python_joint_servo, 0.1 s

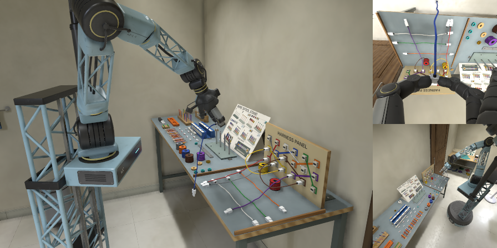R joints 62 35 100 133 -63 39 -35, 554 195 357, 40 23 -89, -41 91 5, 11, tips 0 -19 157, 30 126 156, 0 16 160, -30 126 156. Torso joints 566. Base. Camera 555 -997 719, -12 95 -29, 99 11 -4
arm.servo_j([1.087, 0.605, 1.750, 2.329, -1.105, 0.688, -0.618])
arm.gripper.move(0.011)
arm.move_thumb(0.000, -0.019, 0.157)
arm.move_index(0.030, 0.126, 0.156)
arm.move_middle(0.000, 0.016, 0.160)
arm.move_ring(-0.030, 0.126, 0.156)
torso.move(0.566)
base.move(0.000, 0.000, 0.000)

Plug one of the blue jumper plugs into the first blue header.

arm.servo_j([0.944, 0.584, 1.583, 2.279, -1.133, 0.630, -0.605])
arm.gripper.move(0.000)
arm.move_thumb(0.000, -0.009, 0.151)
arm.move_index(0.030, 0.127, 0.156)
arm.move_middle(0.000, -0.003, 0.149)
